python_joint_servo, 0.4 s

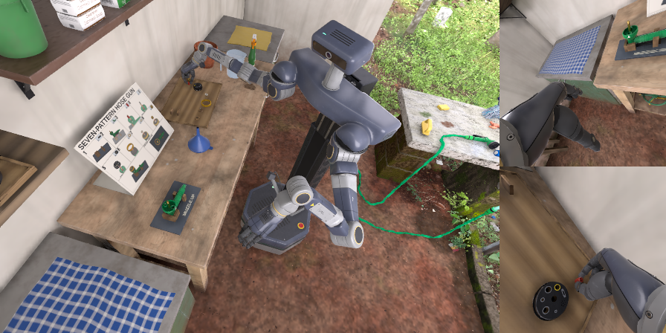R joints 86 73 -47 24 74 -67 -55, 319 -794 29, 0 0 -100, 94 -34 0, 0, tips 15 36 124, 16 58 125, 6 44 70, -10 40 61, -21 40 55. L joints 58 65 -55 110 52 -98 29, 490 275 173, 0 0 -100, -100 0 0, 96, tips 15 12 123, 21 -106 124, 4 -106 125, -13 -107 122, -28 -104 102. Torso joints 582. Base. Camera 749 499 982, -38 -47 -80, -86 50 11
right.servo_j([1.508, 1.275, -0.827, 0.427, 1.298, -1.162, -0.961])
right.gripper.move(0.000)
right.move_thumb(0.015, 0.036, 0.124)
right.move_index(0.016, 0.058, 0.125)
right.move_middle(0.006, 0.044, 0.070)
right.move_ring(-0.010, 0.040, 0.061)
right.move_little(-0.021, 0.040, 0.055)
left.servo_j([1.016, 1.133, -0.953, 1.921, 0.902, -1.716, 0.497])
left.gripper.move(0.096)
left.move_thumb(0.015, 0.012, 0.123)
left.move_index(0.021, -0.106, 0.124)
left.move_middle(0.004, -0.106, 0.125)
left.move_ring(-0.013, -0.107, 0.122)
left.move_little(-0.028, -0.104, 0.102)
torso.move(0.582)
base.move(0.000, 0.000, 0.000)

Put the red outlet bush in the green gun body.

right.servo_j([1.533, 1.296, -0.882, 0.478, 1.337, -1.181, -0.915])
right.move_thumb(0.016, 0.044, 0.122)
right.move_index(0.018, 0.049, 0.122)
right.move_middle(0.006, 0.044, 0.066)
right.move_ring(-0.010, 0.041, 0.058)
right.move_little(-0.021, 0.040, 0.052)
left.servo_j([1.017, 1.131, -0.953, 1.922, 0.902, -1.715, 0.497])
